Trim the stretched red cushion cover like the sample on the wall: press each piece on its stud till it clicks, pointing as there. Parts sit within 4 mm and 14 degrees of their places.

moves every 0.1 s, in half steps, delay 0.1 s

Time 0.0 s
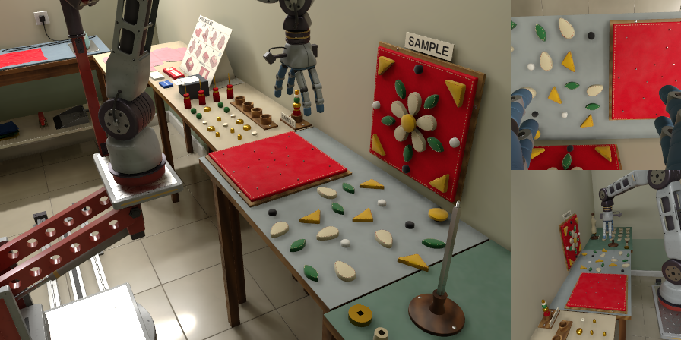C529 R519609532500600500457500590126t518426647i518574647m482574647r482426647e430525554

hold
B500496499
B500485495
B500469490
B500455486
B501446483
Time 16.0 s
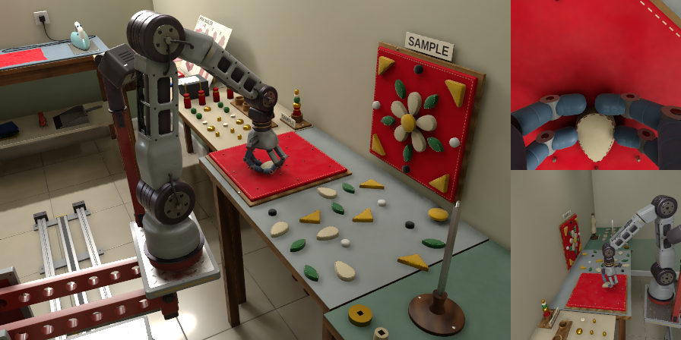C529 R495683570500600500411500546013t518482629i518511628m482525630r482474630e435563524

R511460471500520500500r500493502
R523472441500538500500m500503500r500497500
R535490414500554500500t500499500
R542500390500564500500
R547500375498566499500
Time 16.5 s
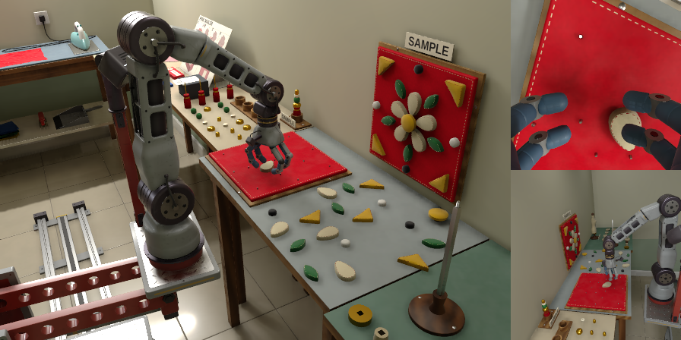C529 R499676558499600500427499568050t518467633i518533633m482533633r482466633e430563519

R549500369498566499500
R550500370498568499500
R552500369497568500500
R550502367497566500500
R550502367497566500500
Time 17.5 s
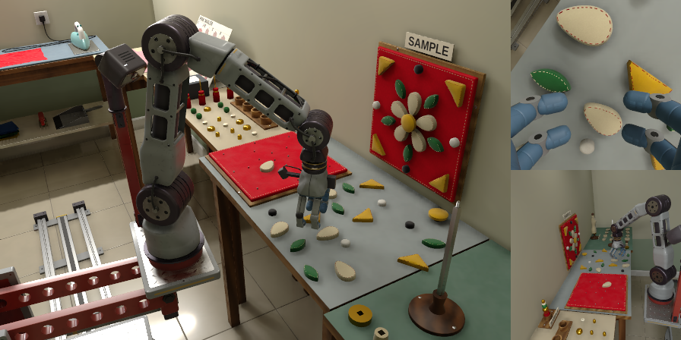C529 R526676489500600501542499591051t518467633i518533633m482533632r482466632e448565511

R552502372498566499500
R548504379497566500500
R538516401497558500500
R529530428498546499500
R516532459498528499500
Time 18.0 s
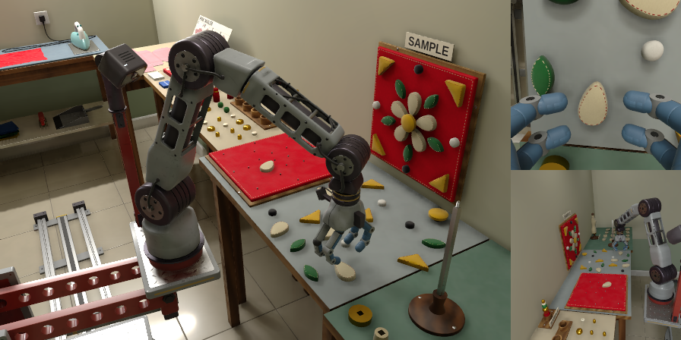C529 R538676459500600501583500556051t518467633i518533633m482533632r482466632e465572497

R508528481498514499500
R502516494
hold
hold
hold
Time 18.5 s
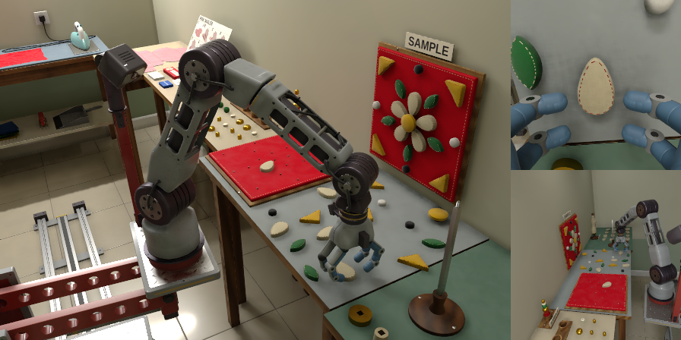C529 R541683451500600500592499539051t518467633i518533633m482533632r482466632e469575492

R503520500t500504498i500497498m500496498r500504498
R504536498t500507498i500493498m500493498r500507498
R503532497499500502500t500510498i500490498m500490498r500510498
R501516498t500509500i500490500m500489500r500511500
R500506500500500500500t500504500i500489500m500489500r500511500
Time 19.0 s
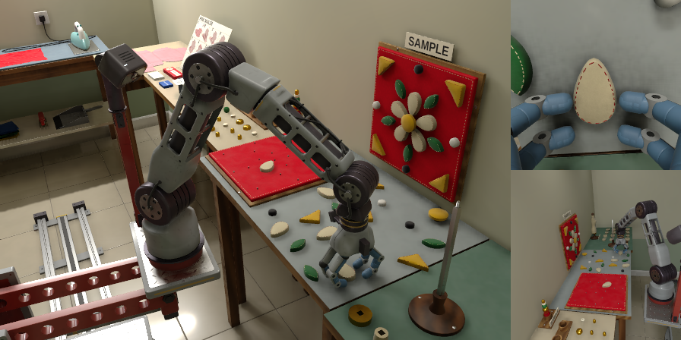C529 R541688451500600500592500539038t518473631i518528631m482527631r482472631e472576491

Rt500503499i500497498m500499499r500501499
Rt500505498i500495497m500500498r500500498
hold
Rt500504499
Ri500494498
R502502501
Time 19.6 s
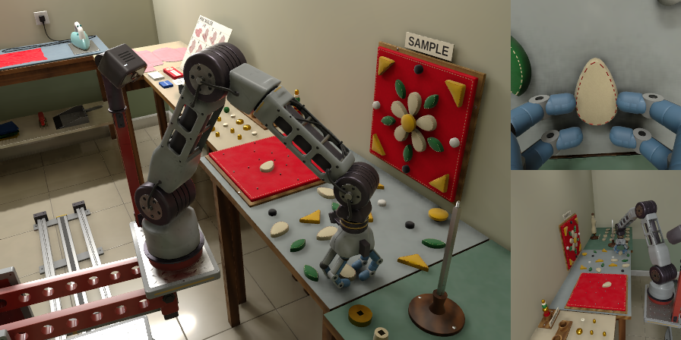C529 R541688451500600500592500539036t518475630i518527630m482521629r482479629e472576491

R502490501
R500476500
R499456504t500506498i500492498m500498499r500502499
R497444516500498500500
R492452540500496500500t500507498i500490497m500496499r500504499
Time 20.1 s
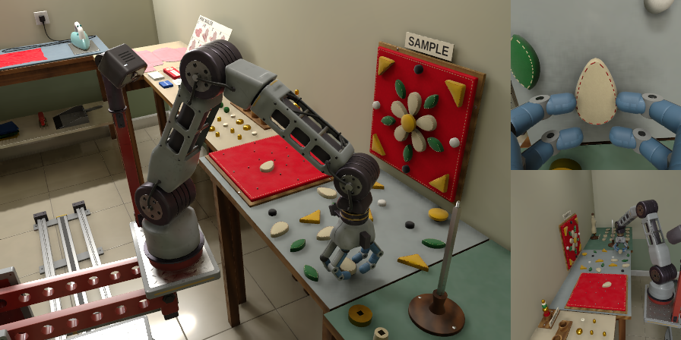C529 R541683451500600500592500539035t518475631i518526630m482520629r482479629e470575492

R486468567500494500500
R479484600500490500500t500508497i500488496m500496499r500504499
R475496625500488500500i500487495m500497499r500503499
R474500637502488501500t500509496i500486495m500497499r500503499
R473500639502488501500t500510495i500485494m500497499r500503499
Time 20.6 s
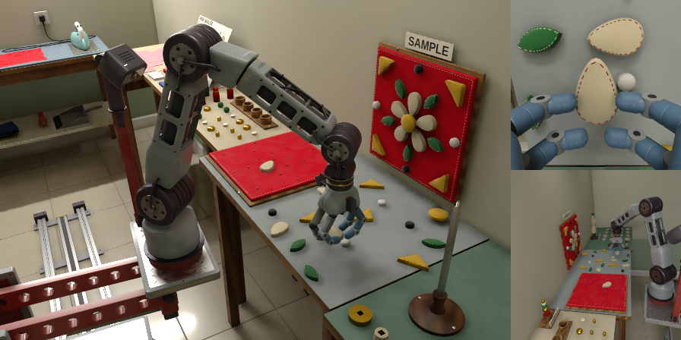C529 R536676476500600499588500547034t518476632i518526631m482515627r482485627e460569504

R472500640500488500500
R472500640500490500500
R473500642503490500500
R473500642503488500500
R473498642502488501500
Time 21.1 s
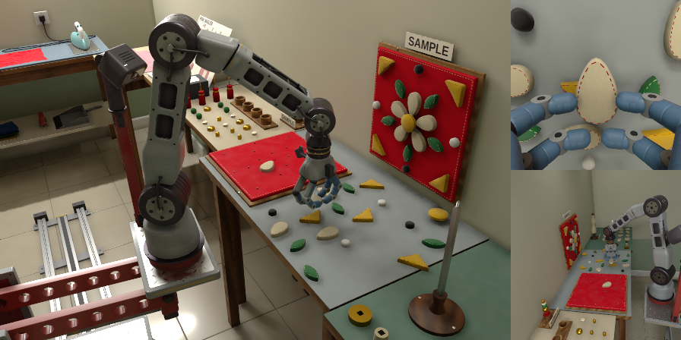C529 R529676510500600499584500555034t518476632i518526631m482513627r482487627e448565516

R473500642502488501500
R473500642503488500500
R473500642503488500500
R474500637503488500500
R477502631502490501500
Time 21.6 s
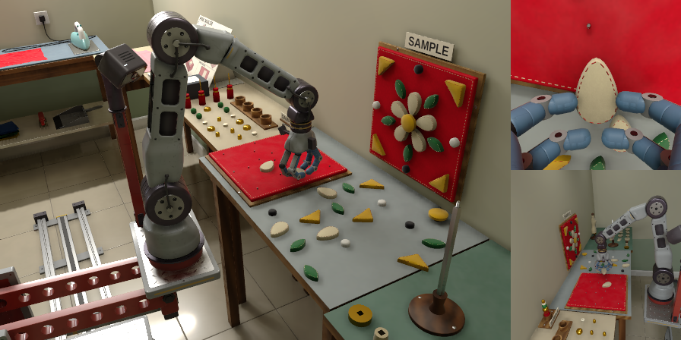C529 R521676552500600499576500565034t518476632i518526631m482513626r482487627e445565523

R480502608502490501500
R485506581502492501500
R492510548503496500500
R498514522
R501510506
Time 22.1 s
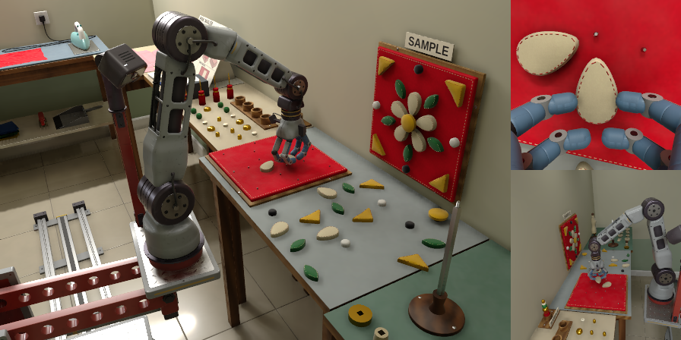C529 R517677573500600499572500569034t518476632i518526631m482513626r482487627e448566530

hold
hold
hold
R500508500502498501500
R498516499
R498520499
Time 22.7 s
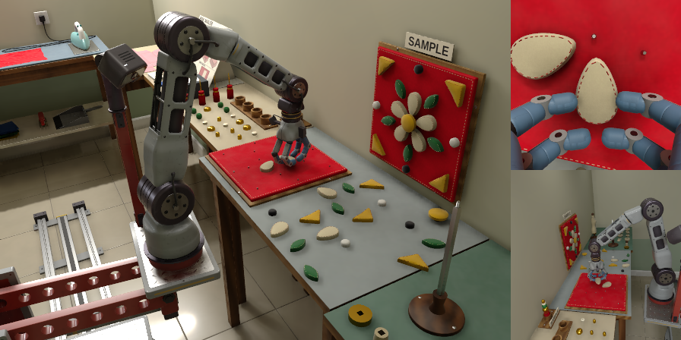C529 R517679574500600500571500570034t518476632i518526631m482513626r482487627e449566531

R500518500
R500526500
R500532500
R500528500
R500520500
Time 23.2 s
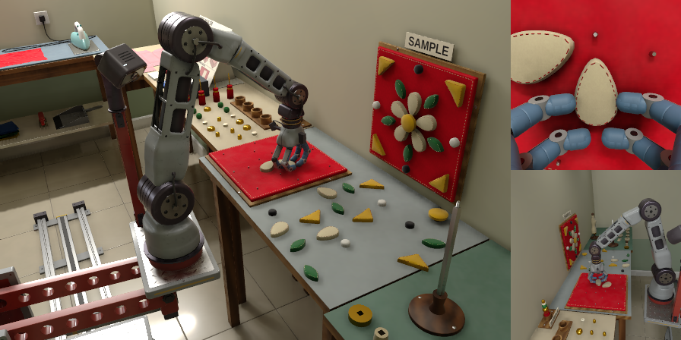C529 R517683574500600501571499570035t518475629i518526629m482513626r482487627e452567532

R500506500
R500492500
R500490500
hold
Ri500484492m500499499r500501499
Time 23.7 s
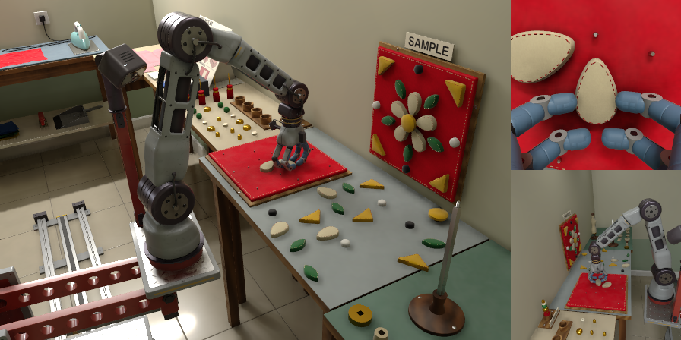C529 R517683574499600500571500570034t518476631i518526632m482513626r482487627e451567532

hold
Rt500508496i500488495
R500498500t500503499i500496499m500500501r500500501
Rt500499500i500501500m500501501r500499501
R500490500m500502501r500498501
R501478498t500498500i500502500m500502500r500498500
R509468489500498500500i500503499m500506501r500494501
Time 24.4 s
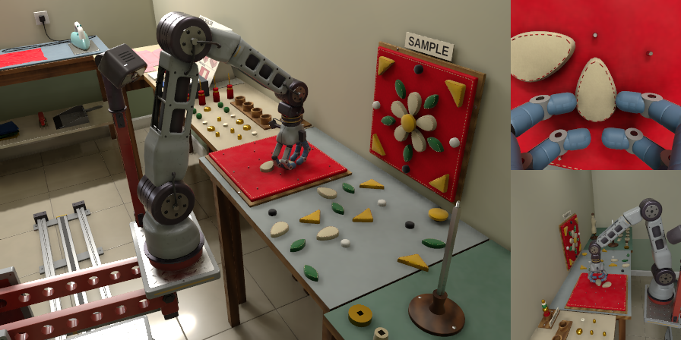C529 R517682574500600500571500570035t518475631i518526632m482513627r482487627e451567532

R523468475500496500500t500497499i500505499m500511502r500489502
R544480450500492500500t500496499i500505500m500513503r500487503
R562494429500490500500t500497500i500503500m500510503
R577500410499488502500t500499500i500501500m500506502r500494502
R589500399498486499500i500499499
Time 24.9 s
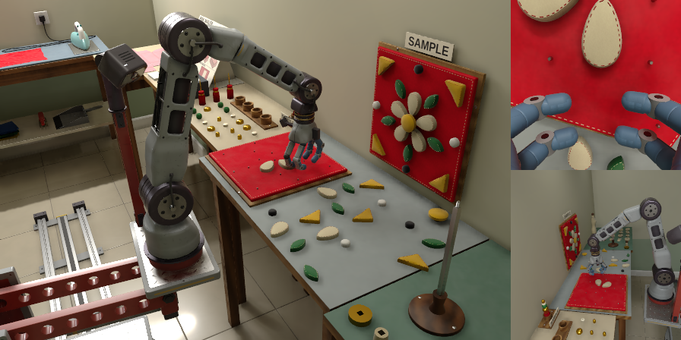C529 R525676564500600501568500574045t518471631i518531631m482526630r482474629e452566528

R594502393498486499500i500498500
R594500393498488499500i500497500
R594502393498488499500i500498500
R594500393498486499500
R592502395500486500500
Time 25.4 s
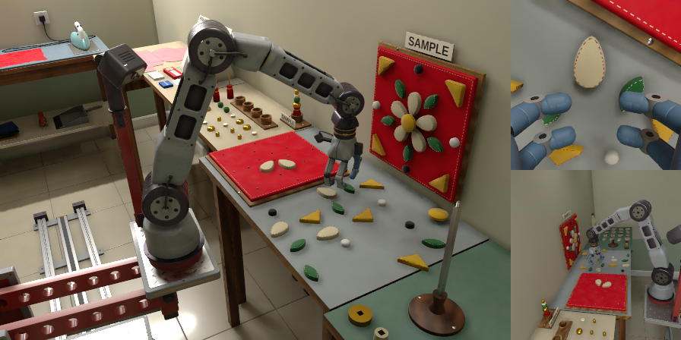C529 R550675536500600501558500581042t518471631i518529631m482528630r482472630e467571523

R592502395498486499500
R594502393498486499500
R594500393498486499500
R594502393498488499500
R592502395498488499500
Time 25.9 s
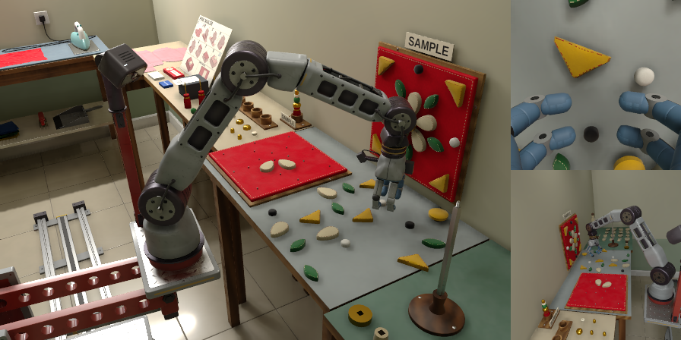C529 R578675504500600501546500589042t518471631i518529631m482528630r482472631e487582513

R590502398500486500500
R585504404500486500500
R571516421498488499500
R554528441498492499500
R531532466498496499500
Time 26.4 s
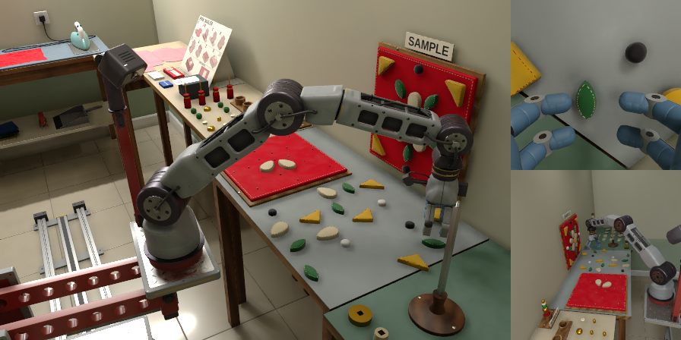C529 R599678480499600500535500594042t518471631i518529631m482528630r482472631e507602500

R514528486498498499500
R504514495
hold
hold
hold
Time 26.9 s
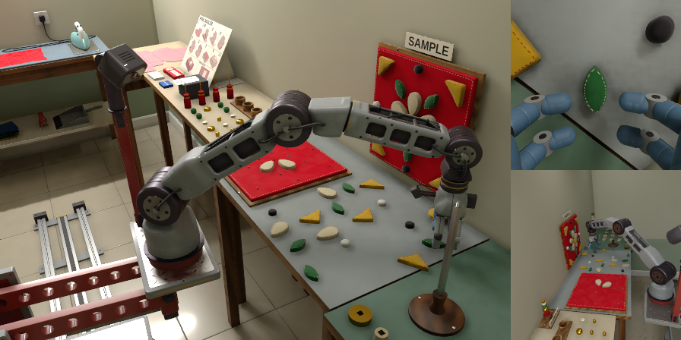C529 R602683476500600500534500594042t518471631i518529631m482528630r482472631e512608497

R499518502t500502500i500498500m500498500r500502500
R496534502501500498500t500506500i500495500m500495500r500505500
R496530502t500509500i500491500m500492500r500508500
R497514500t500510500i500489500m500490500r500510500
R500508500t500508500i500488500m500489500r500511500
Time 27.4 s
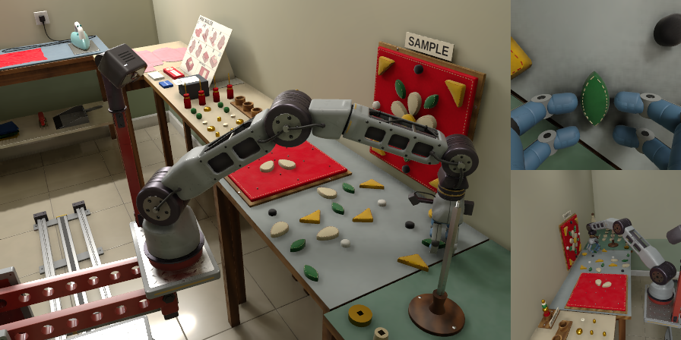C529 R602687476500600500534500594032t518476631i518525631m482524630r482476631e511608497

Rt500507500i500495500m500495500r500505500
R500502500t500494499i500501499m500495500r500505500
Rt500498498i500495497m500498499r500502499
Rt500501497i500489495m500494496r500506496
Rt500507497i500486494m500490494r500510494
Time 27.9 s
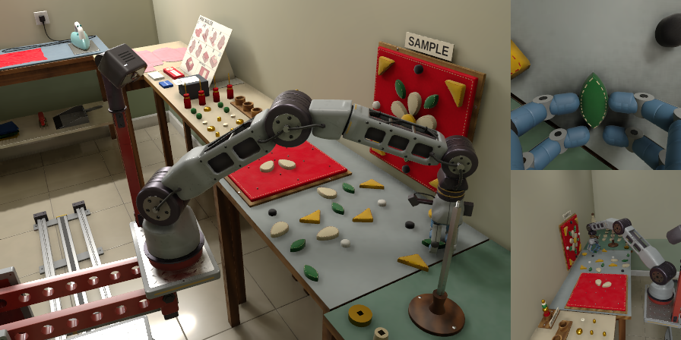C529 R602688476500600500534500594024t518478630i518518630m482514630r482486630e512608497

R500498500t500507497
R500488500t500510496i500486494m500492497r500508497
R500472500t500511496
R497454503500502500500t500512495i500485494m500494499r500506499
R491444508500504500500r500506498
